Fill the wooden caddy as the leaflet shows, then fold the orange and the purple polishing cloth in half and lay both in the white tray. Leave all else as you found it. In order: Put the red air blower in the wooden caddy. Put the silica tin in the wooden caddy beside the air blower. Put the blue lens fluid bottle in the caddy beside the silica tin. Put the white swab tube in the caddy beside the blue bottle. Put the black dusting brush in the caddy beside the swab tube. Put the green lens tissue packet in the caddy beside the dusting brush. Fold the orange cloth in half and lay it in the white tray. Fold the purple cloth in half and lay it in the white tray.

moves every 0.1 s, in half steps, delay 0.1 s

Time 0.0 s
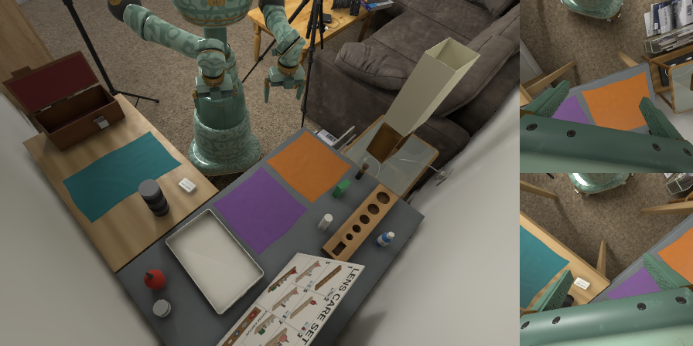C558 R471682423500600500598500519110e408614456 L528684441500600501598500518110e517635511

hold
R495502495498486500500 L501500496498512500500
R489504488496466499500 L503504489498532499500
R482506478496446499500 L508506482495554497500
R476510471494428501500 L511508477493572498500
R474512470492420502500 L512508472493580496500
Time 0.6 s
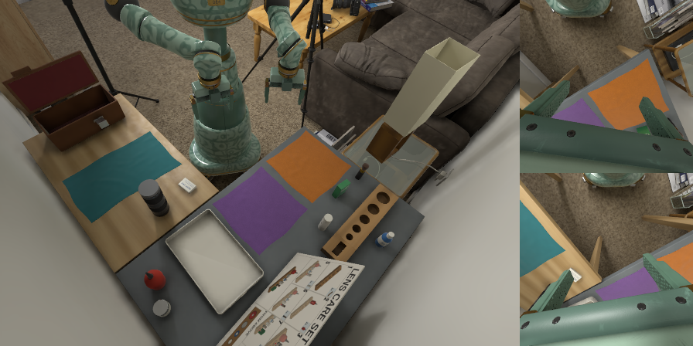C558 R468683420501600498588500547110e406613456 L530685438501600498599499489110e522635511

R474510470490416502500 L511510470492582494500
R473510468491416504500 L509510471492584494500
R473512468491414506500 L509508471494584493500
R471512468489414507500 L511508470494584491500
R471510468489416507500 L511510470493582489500
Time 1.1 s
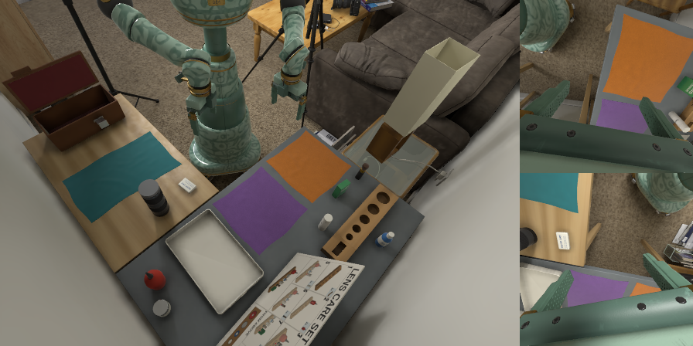C558 R460687410502599490522510597110e401611454 L533688429503599490557491419110e538631506

R473510468490416509500 L512510472493584489500
R473510468490416511500 L509508471493582487500
R473512468488416511500 L511508470494582485500
R473512468489416513500 L512508472494582485500
R471510468489416515500 L509508471494584485500
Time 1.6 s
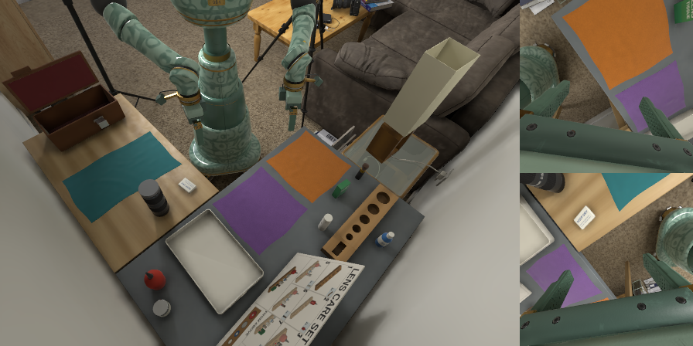C558 R454690402504598483454517587110e399610453 L535691422504599483491484402110e544627502

R472510470489416515500 L509508471496582483500
R473510468487416516500e492488492 L511508470495582481500
R473510468488416518500 L512508472495582479500
R473510468488418519500 L512508472495582479500
R474510470488420519500 L510508473497580478500
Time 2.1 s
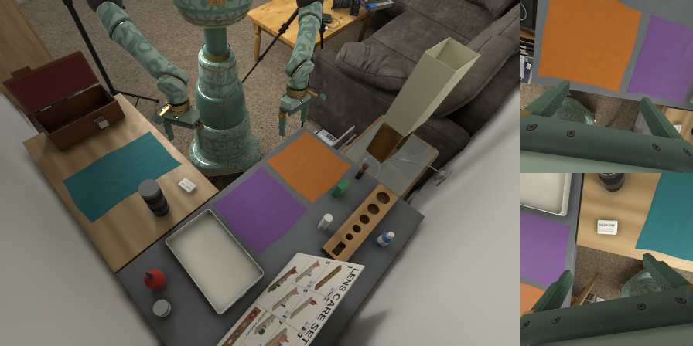C558 R446694393505597475403511521110e397607451 L539694413505597475419490442110e548620495

R477508475488430518500 L508506475497568478500
R481506480491446515500 L504506483496552484500
R489504488494468510500 L503504489498532490500
hold
R500500502500496500500 L500498500
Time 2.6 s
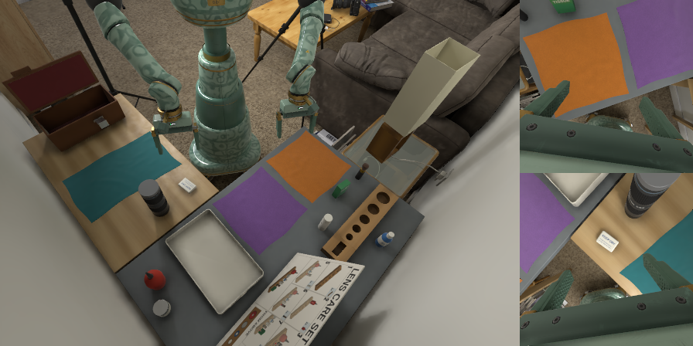C558 R442695388506596471402500480110e397607451 L540695409506596471402500479110e548618492

R500498502
R500498500500500500500 L500498502500500500500
hold
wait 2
L498498500
Re493500498 Le502506501
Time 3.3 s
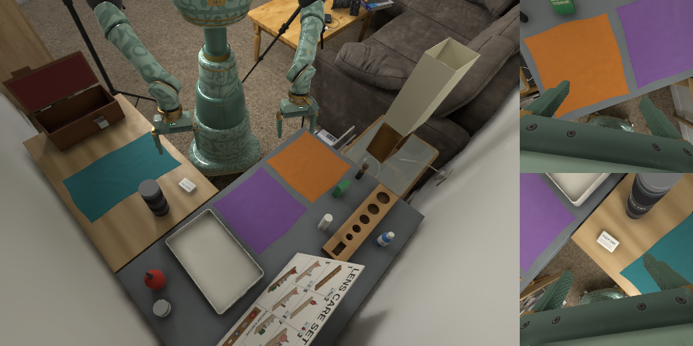C558 R442695388506596471402500479110e397607451 L540695409506596471402500479110e548618492

hold
Re488506495 Le507514504
Re486508495 Le509516504
Re484512496 Le511520503
Re484510496 Le511518503
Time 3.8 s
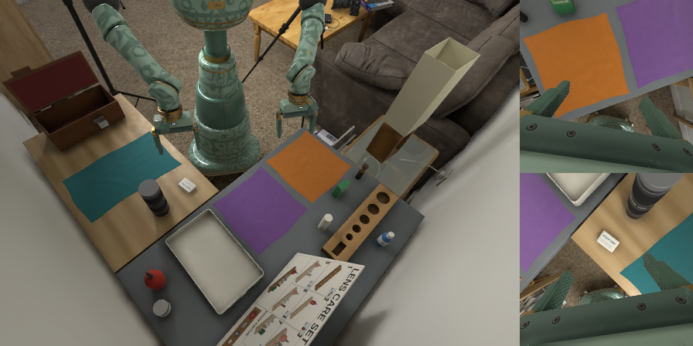C558 R442695388506596471402500479110e395608450 L540695409506596471402500479110e550620493

R500498502e484512494 Le511520503
Re482514494 Le511524503
Re482516494 Le513526503
Re482516492 L500498502e515528502
Re482518492 Le515528502
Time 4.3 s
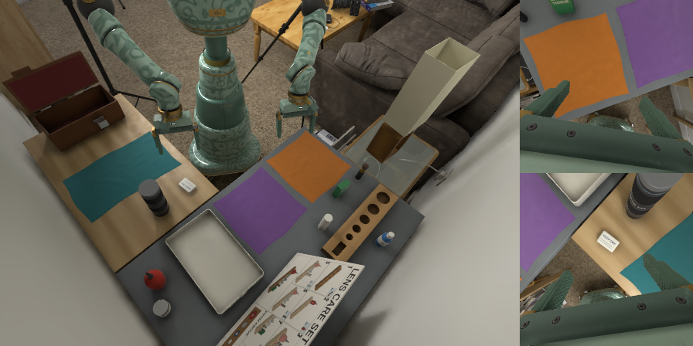C558 R442695388506596471402500479110e390612448 L540695409506596471402500479110e554628494

R500498500e482520492 Le513530501
Re482520492 L500498500e513532501
R500498500e482522492 Le514534498
Re481522490 Le514534498
Re483522490 Le514536498
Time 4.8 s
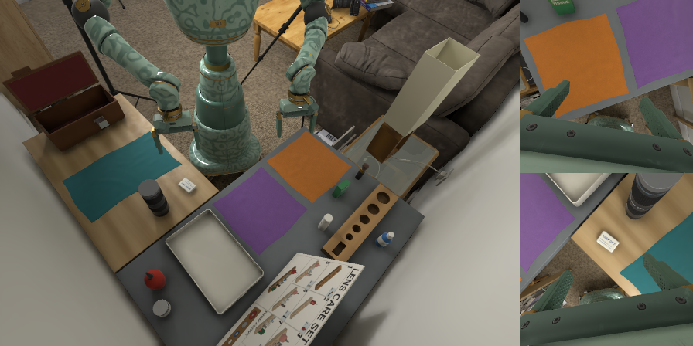C558 R442695388506596471402500479110e386617447 L540695409506595471402500479110e557635494

Re483524490 Le514536497
Re483524492 Le513536495
Re485524491 L498498500e513534495
Re487524491 Le511534493
Re487522491 Le511534493
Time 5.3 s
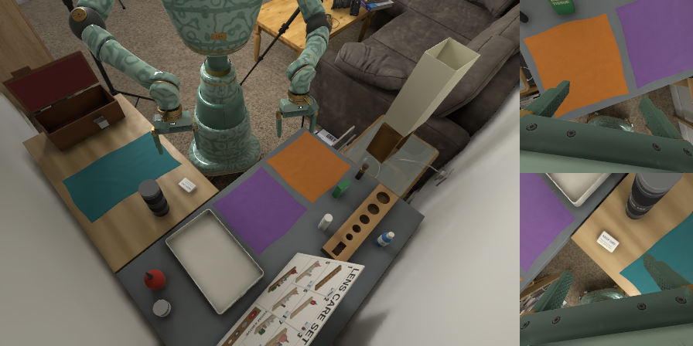C558 R442695388506596471402500479110e381624444 L540695409506595471402500479110e561646493

R500498500e487522491 Le510534491
Re489524490 Le512532491
Re489524490 L500498502e512532491
Re489522490 Le510532489
Re489522490 Le509532487
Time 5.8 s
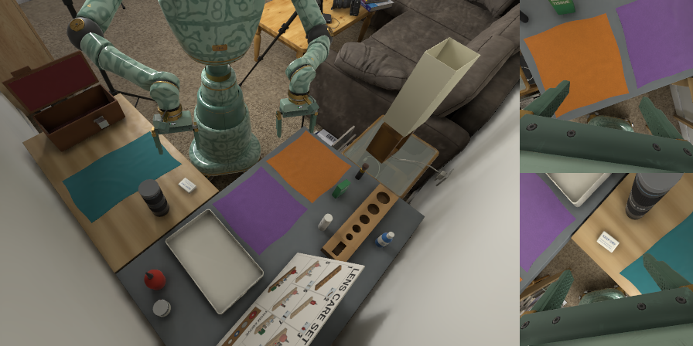C558 R442695388506596471402500479110e378631441 L540695409506595471402500479110e564655491

Re491522490 Le511530487
R500500502e491522490 Le511530487
Re491522490 Le511530485
Re491522488 Le511530485
Re491524488 Le512528482
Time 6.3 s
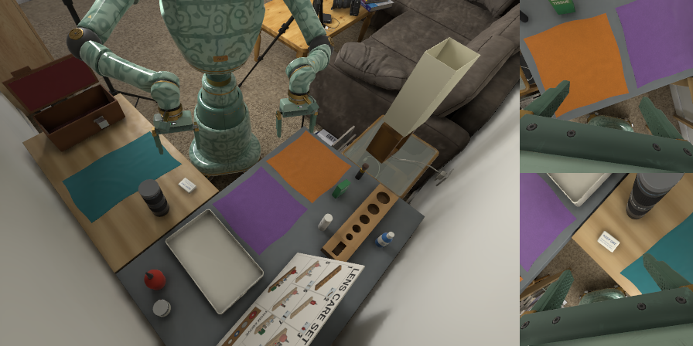C558 R442695388506596471402500479110e376635439 L540695409506595471402500479110e566661488

Re493524487 Le512528482
Re493524487 L499500502e512526482
Re493522487 Le514524482
R500500500e495522487 Le513522480
Re495522487 L500500500e513520480
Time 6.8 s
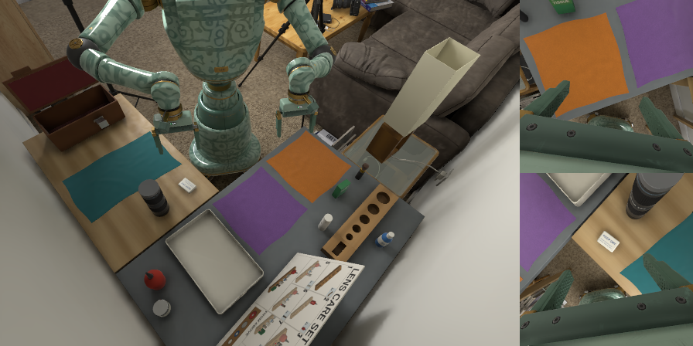C558 R442695388506596471402500479110e374642435 L540695409506595471402500479110e570669484

Re495520487 Le515518480
R500500502e495520489 Le516514481
Re496518491 Le513512484
Re496514491 Le511510485
Re498512492 Le511508487
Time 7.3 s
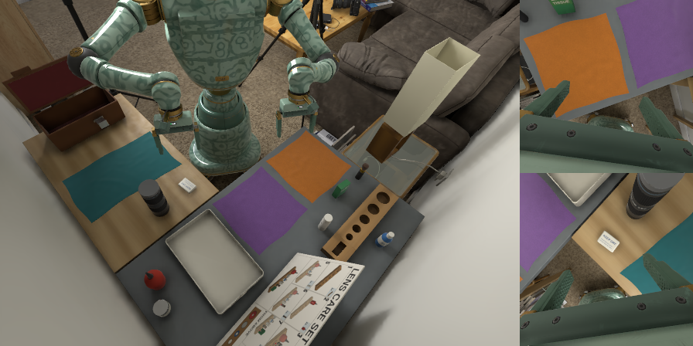C558 R442695388506596471402500479110e372647432 L540695409506595471402500479110e574673479

Re498512492 L500502502e512506489
Re499510494 Le510504491
R500502502e499510494 Le506504492
Re499508496 L498500500e504504493
Le504504493
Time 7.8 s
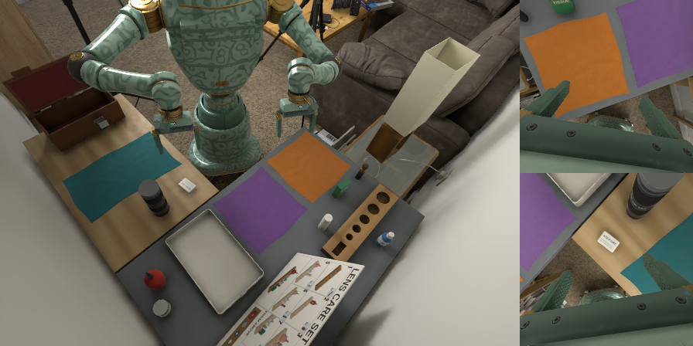C558 R442695388506596471402500479110e372650430 L540695409506595471402500479110e577675476

hold
hold
L500500502
hold
hold
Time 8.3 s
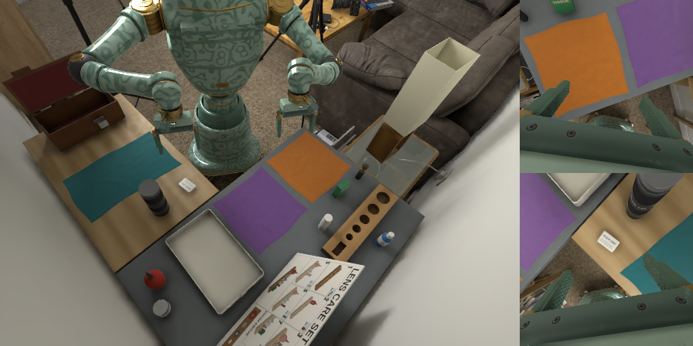C558 R442695388506596471402499479110e372651430 L540695409506595471402500479110e577675475

hold
hold
R481500521504500499460 L519506485496504499474
R460500545508500500460 L543514466491508498500
R437500570513498503467 L563522449487512499500
R423500586516496504500 L573524440483512498500
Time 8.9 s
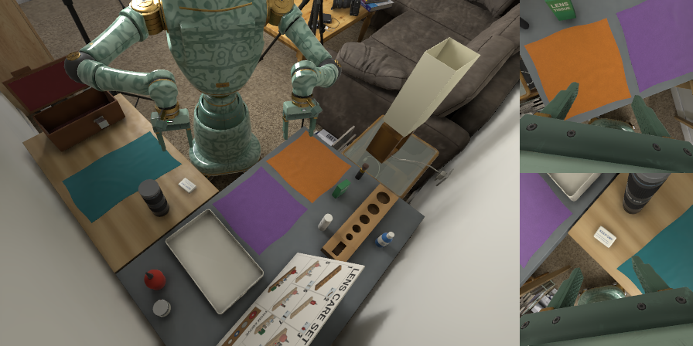C558 R438695392506596474402500479070e368650432 L544697406506595468402500482084e576679476

R417502594517496504500 L565522448484510496500
R420502591519496503500 L548516463488508495500
R436500572516498504500 L526508481493504498500
R455500551511498503500
R476500529
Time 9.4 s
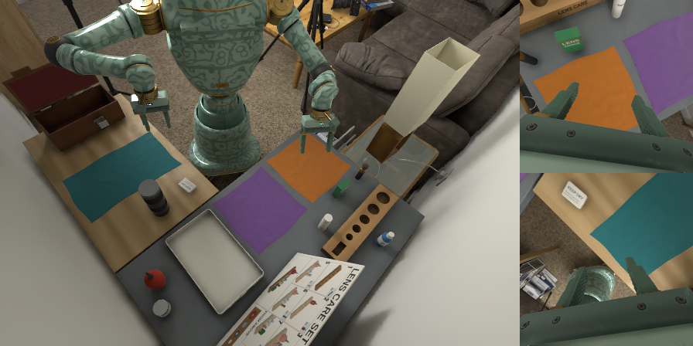C558 R418695415503599488403500476060e348647448 L558701394504591459401500490084e573685479

R490500511504500501500
R499500502
hold
hold
B501500498
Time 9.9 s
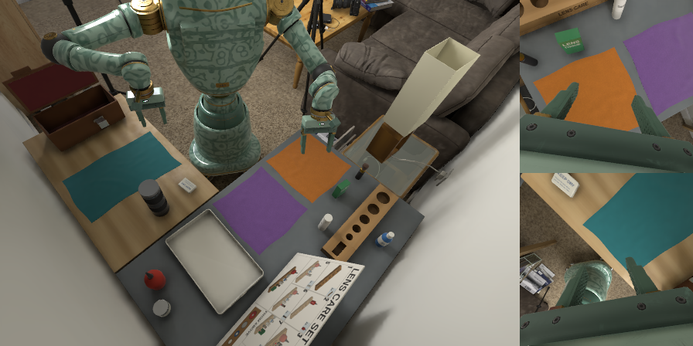C558 R416696417503599490403500475060e347647449 L559702394504591458401500490084e573685479

B503500495
B506499492
B508499489
B510498485
B512498481
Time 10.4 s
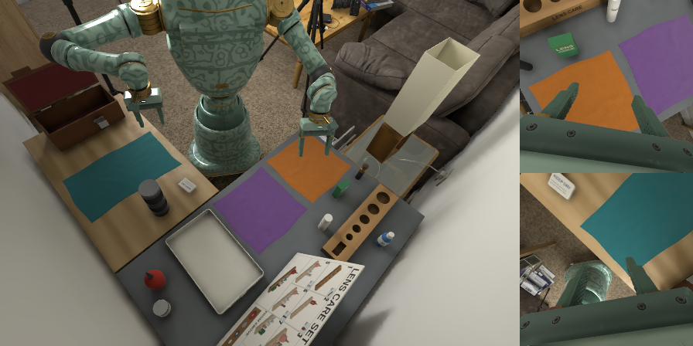C558 R413696416502600490402500478060e344647449 L555702389503591458400500492084e572685472

B514498478
B517498475
B518497473
B520497471
B521496468
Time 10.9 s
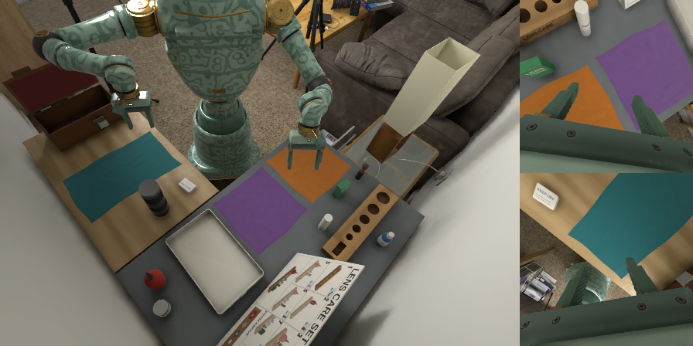C558 R404695412502599490401500486060e339647451 L544702375500591458400500500084e567685457

B523496466
B524496464
B525496463
B525496462
B526496461
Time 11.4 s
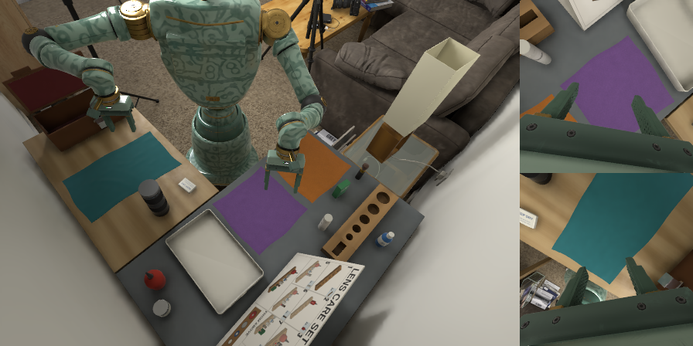C558 R388696408500599490400500500060e328647456 L520702351494591458401500514084e554685426

B526495460
B527495460
B526495460
B527496460
B526496461
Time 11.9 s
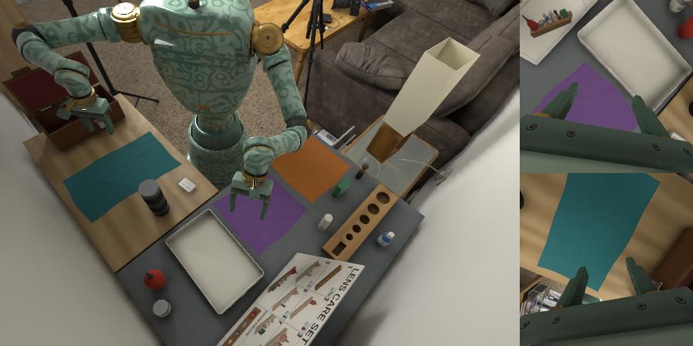C558 R371696406499599490401500513060e320647461 L495702332489591460404500527084e541685405

B525496462
B524496463
B523496466
B522496467
B521497469
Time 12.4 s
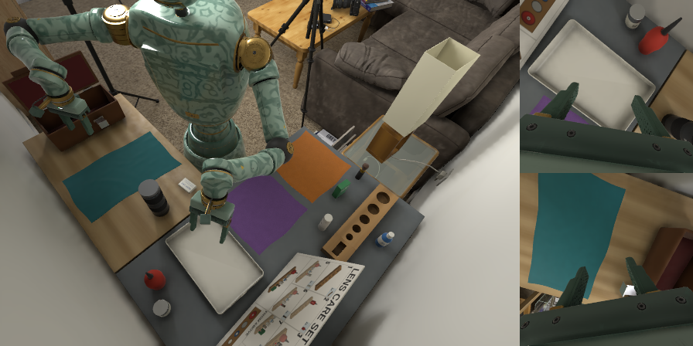C558 R355696406498599490404500527060e311647468 L467702316483591462409500540084e522685381

B519497471
B517497474
B515497477
B514498480
B511499483
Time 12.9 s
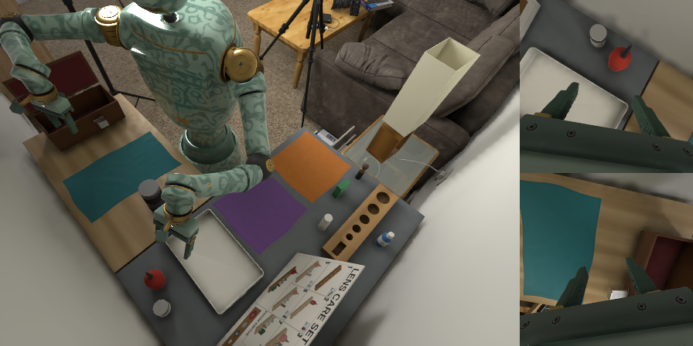C558 R341696408497600491407500537060e304647475 L443702306479591464414500550084e504685364

B509499486
B507499490
B505499493
hold
hold
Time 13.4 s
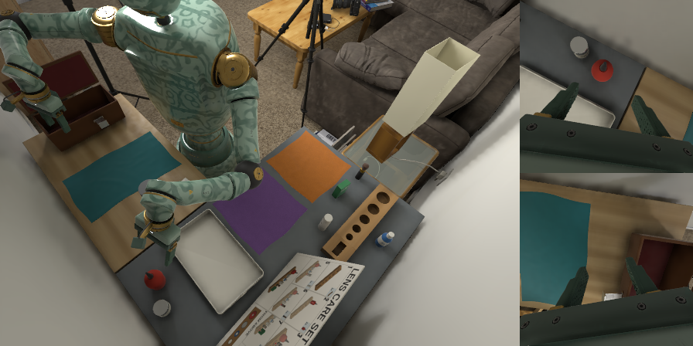C558 R337696409496600491409500541060e303647477 L434702302478591465416500554084e498685359

hold
hold
hold
L504516483500498500486
L506536467500494500500
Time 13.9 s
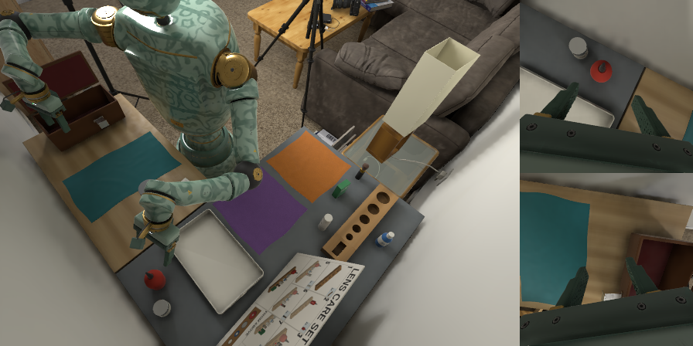C558 R337696409496600491409500541060e303647477 L434702302478591465416500554084e499685359

L495560464
L485574465
L479578468
L482572471
L486558477
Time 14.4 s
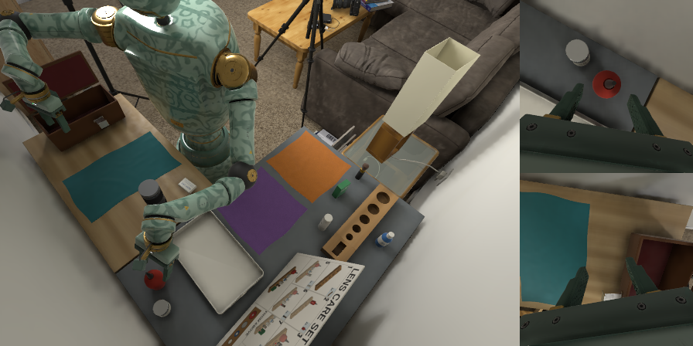C558 R337696409496599491409500541060e303647477 L432719293479591465414500552070e493689361

L488542485
L494522491
L497508497498500500472
hold
hold
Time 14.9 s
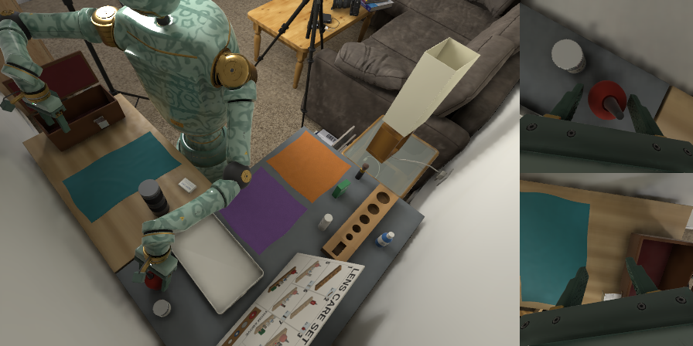C558 R337696409496599491409500541060e303647477 L430727289479591464414500552052e490690362

hold
R504496501 L500496502
R519486503 L504476501
R538474505 L511450501500498502500
R562460507 L533430500500496502500
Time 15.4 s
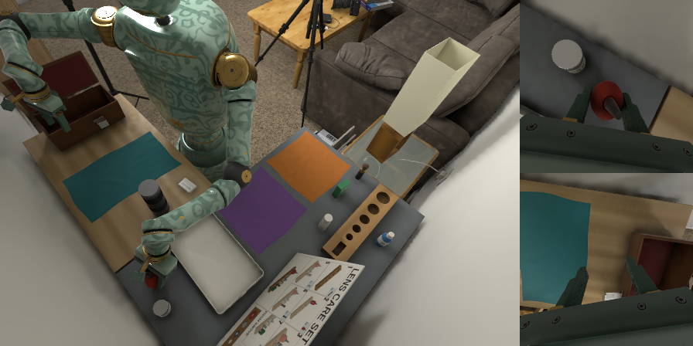C558 R338694409496600491409500541060e303647476 L430726290479591464414501552044e491690361

R572452508 L555418496500494500500
R564458506 L573414496500492500500e541476490
R545472505 L581416496500490500500
R522486505 L582418498500490500500
L576422497502490500500
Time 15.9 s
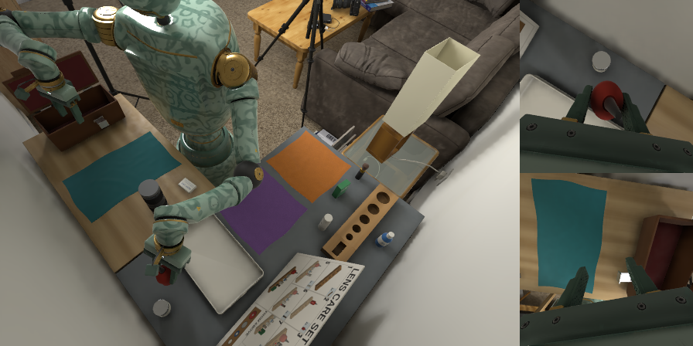C558 R354684411495599491409500541060e304639466 L447703289481590462411500545044e503682358

L559440497
L543458497500496500500
L522478498
L508490500500498498500
hold
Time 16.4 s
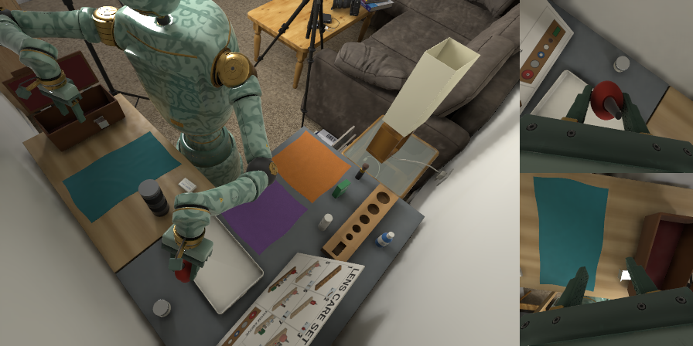C558 R354684411496599491409500541060e304639466 L459692288482590461409500541044e509678357

hold
hold
B500501505
B501502515
B501504526
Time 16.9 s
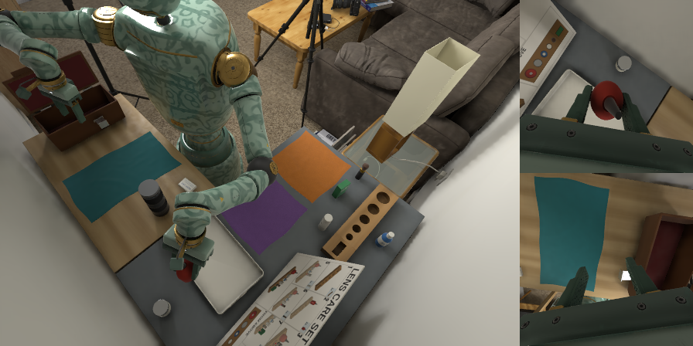C558 R355684409496599491408500540060e305639463 L462691288484591461408501539044e511677358

B501505536
B501507545
R502498501 B502508554
B502509562
B502510569
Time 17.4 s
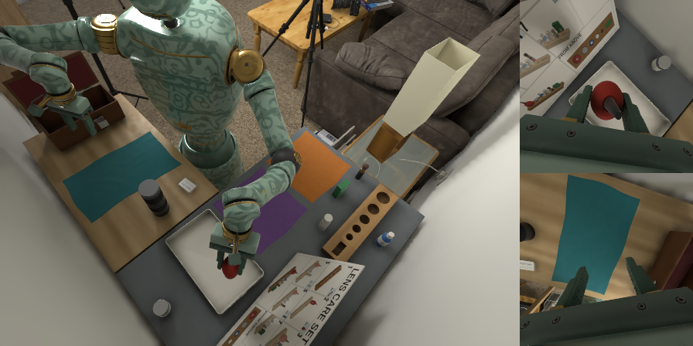C558 R368684395498599490403500525060e309639443 L493691291490591459403501525044e527677366

B502511574
B502512578
B502512580
B502512582
B502512581
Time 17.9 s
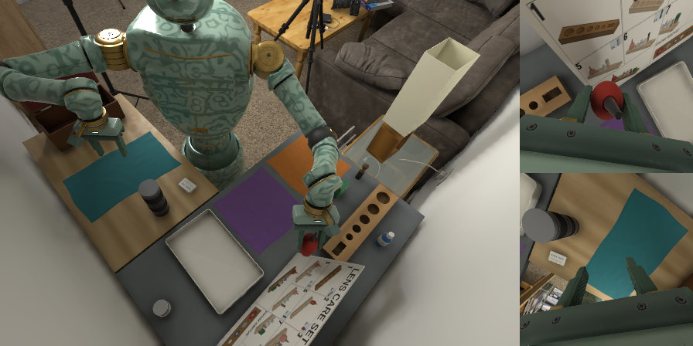C558 R402684371501600490400500494060e333639396 L552692311503591458400500494044e564677396

B502512579
B502511575
B502511571
B502510565
B501509558
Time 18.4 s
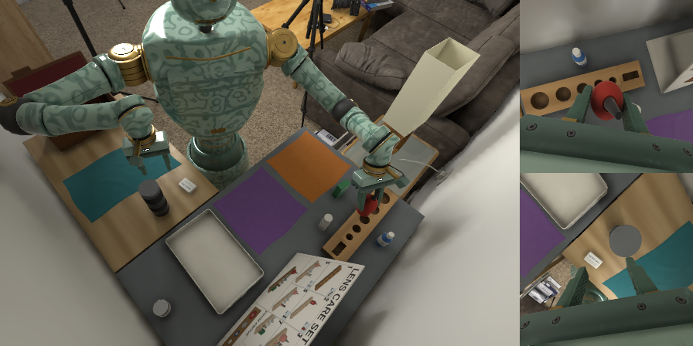C558 R433684361503600491405500469060e357639370 L594691340513591460405500469044e583677422

B501507550
B501506540
B501504530
B501503520
B501501510
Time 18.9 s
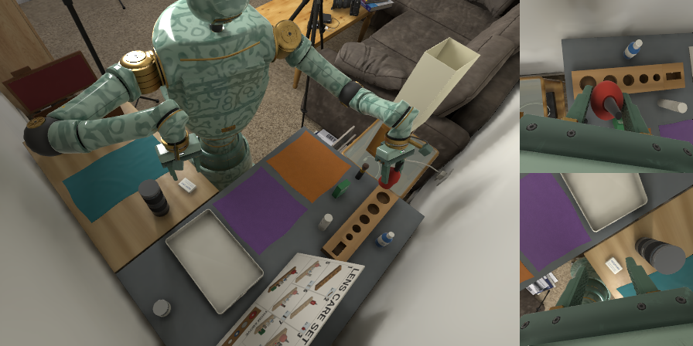C558 R454684358504600491411500455060e379639355 L615692363519591462411500455044e592677444

hold
hold
hold
hold
L513526495
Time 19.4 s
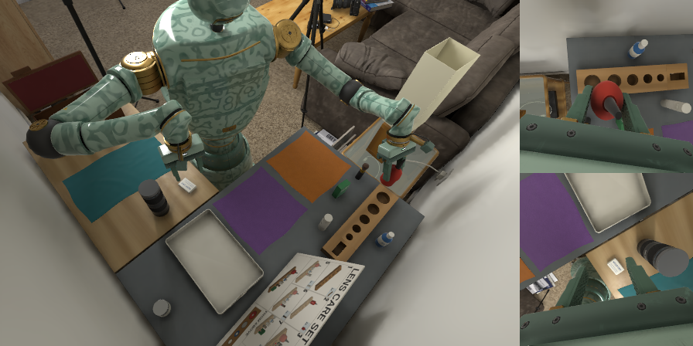C558 R455684358505599491411500454060e381639353 L616691364520591463411500454044e593677446

L526554489
L539584484500498500500
L547596482
L536588487
L519564493
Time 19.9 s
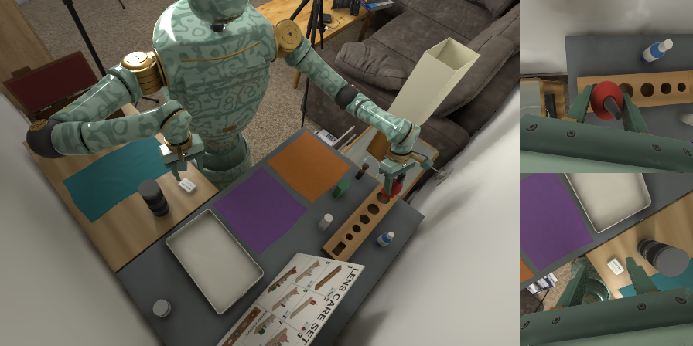C558 R455684358505599491411500454060e381639353 L625710360520591463412500453044e590682445

L506534499
hold
hold
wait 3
L499496502
hold
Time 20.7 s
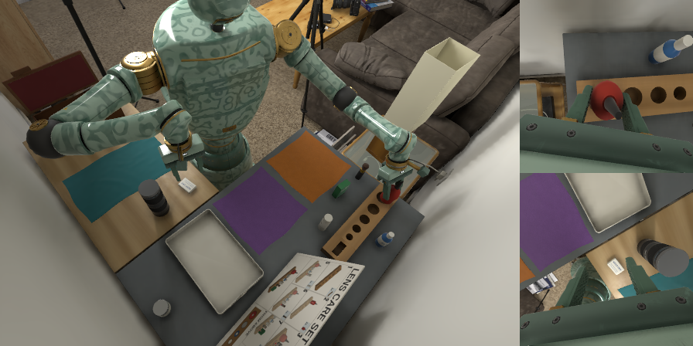C558 R455684358505599491411500454060e381639353 L626716360520591463412500453044e589684445

hold
hold
L501500510
L499504519
L500508515
L501510506
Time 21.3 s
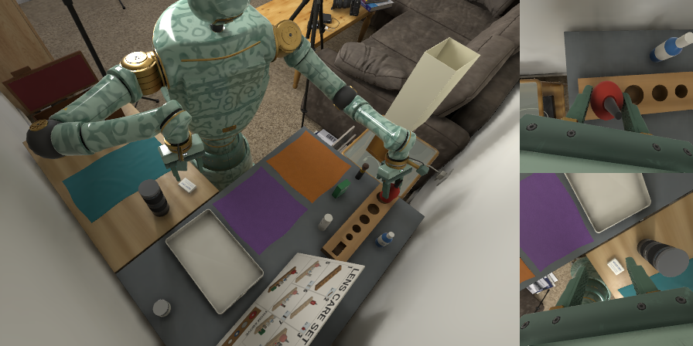C558 R455684358505600491411500454060e381639353 L626717362520591463412500453044e589685447

L500512502
L498512500
L498512500
L500514500
hold
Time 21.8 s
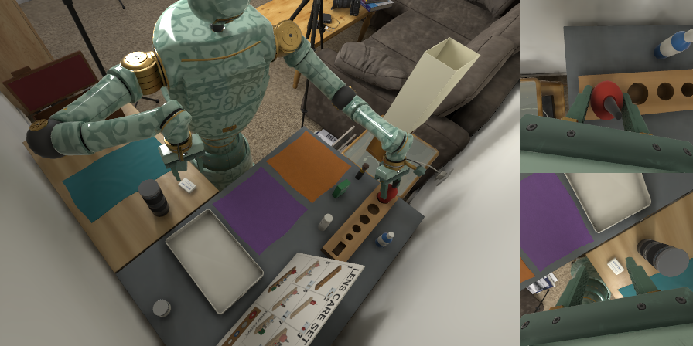C558 R455684358505599491411500454060e381639353 L626721363520591463412500453044e589686448

L500502502
hold
hold
L500512500
L500522500
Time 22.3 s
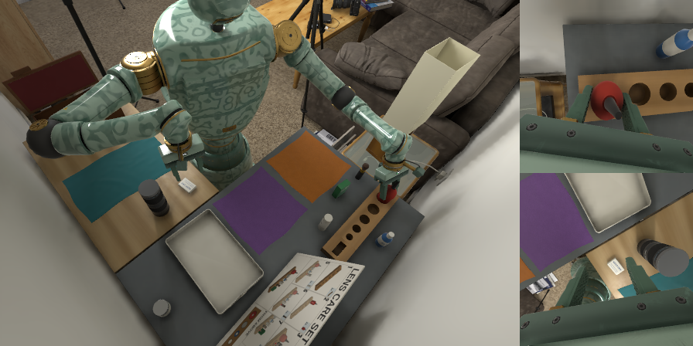C558 R455684358505599491411500454060e381639353 L626722363520591463412500453044e589687449

L500518500
L500508502498500500519
hold
L500502500
hold
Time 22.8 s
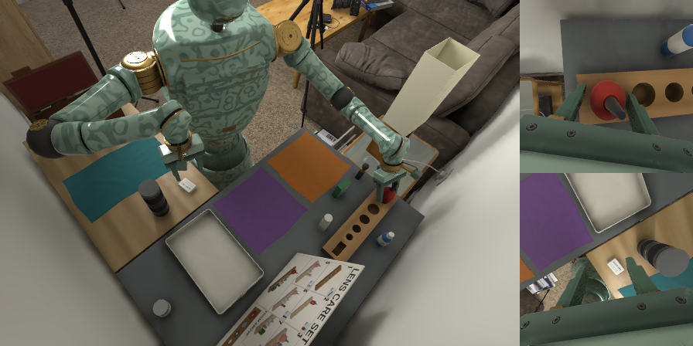C558 R455684358505599491411500454060e381639353 L626725363520591462412500453063e588688449

R497500497500500500511 L499494502
R494510477498500499500 L494474510
R488520452 L488452519
R480532422495500497500 L485434529
R475542401493498498500 L482424534e516486521
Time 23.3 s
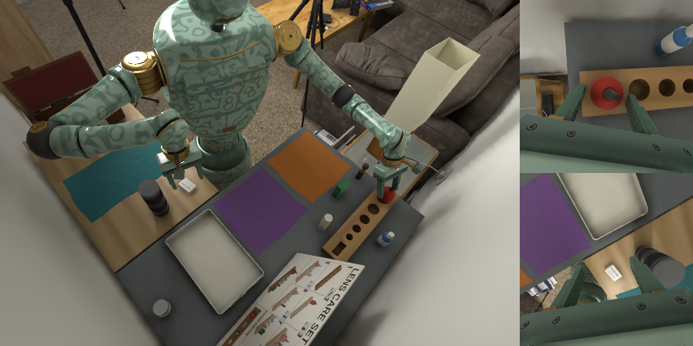C558 R453687351506599490411500454071e379642354 L625719365520590462412500453063e589687451

R472546390491498496500 L478422535502498501500
R471546386491500496500 L473426538503492503500
R471546386491500496500 L448444546505476511500
R473546385491498496500 L424462557509460518500
R473546385491498496500 L405476564510446524500
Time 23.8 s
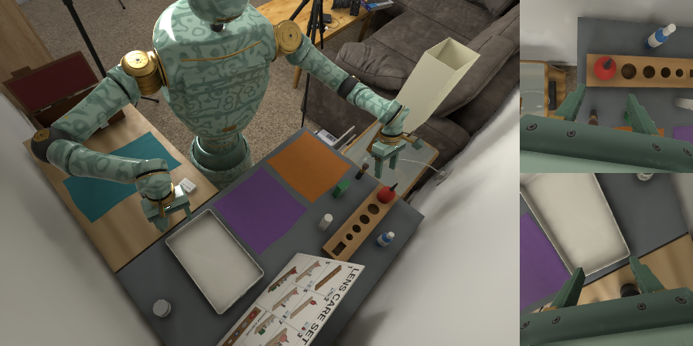C558 R447700321509598484412501453071e375651357 L615701376520592466418497442063e594682458

R473546385491498496500 L395484566513438526497
R473546387491500496500 L390488569515434525500
R473546387491500496500 L390490569516434523500
R472546390491498496500 L392490569518434520500
R476542397491498496500 L399490565517438516500
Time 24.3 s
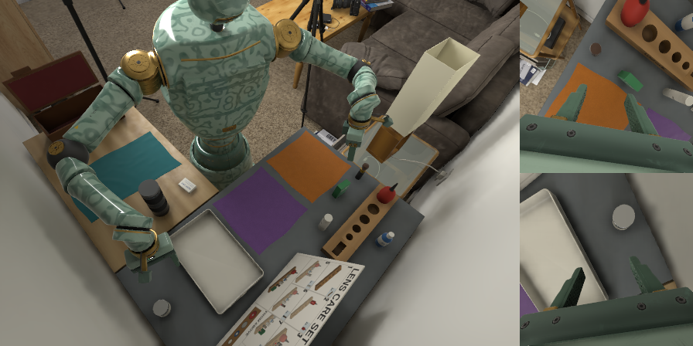C558 R439713288513597479412501452071e383660353 L585696394515598489469494405060e602665464

R481532418491500498500 L421490553514450513500
R488522443 L445494537510464508500
R495510470494500500500 L470496520507480504500
R499502490496500499500
hold
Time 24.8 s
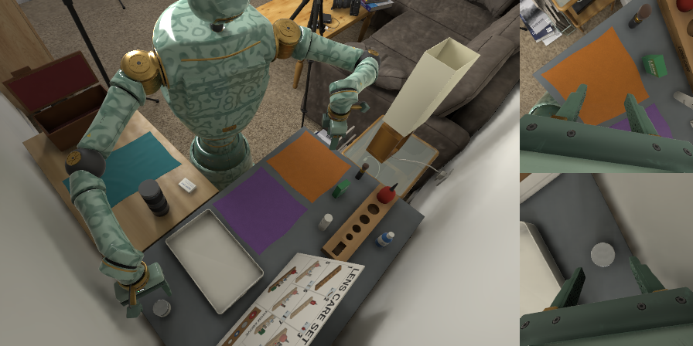C558 R436719275514596475413500451071e391663351 L572695402511599499497500400060e603658462

L499500502
hold
hold
R510518489500500500486
R519536479
R518544481
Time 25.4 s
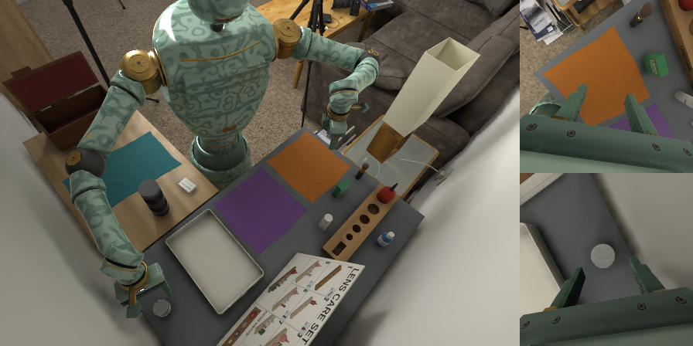C558 R437720274514596474413500452066e392664350 L572695402511599500497500400060e604657462

R509538487
R505522495
R501510498498500500480
hold
R500496502500500500500
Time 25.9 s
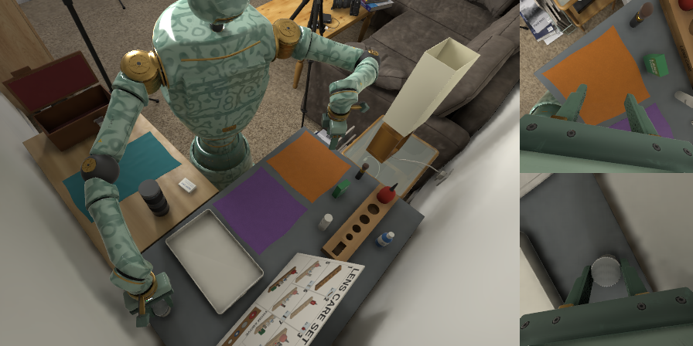C558 R440728271514596474413500451040e399667349 L572695402511599500497500400060e603657462

R507474504
R518446508500498500500e490472494
R551430522500492500500 L500498502
R584430538500486500500
R605434548500484500500
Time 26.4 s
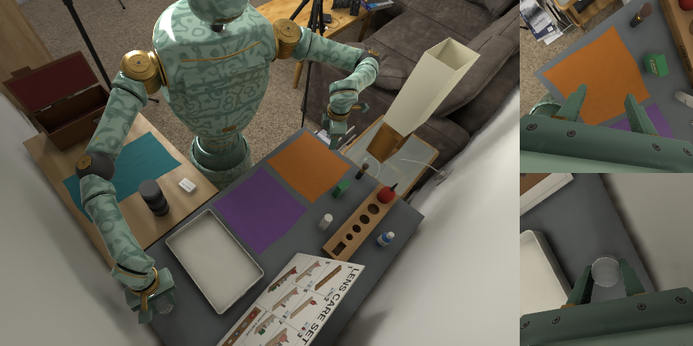C558 R445719273515596474414500449040e398663348 L572695402511599500497500400060e604657462

R612438550502484500500
R614440549502482500500
R612440550500482500500
R610440550500482500500e555468490
R603442548500484500500
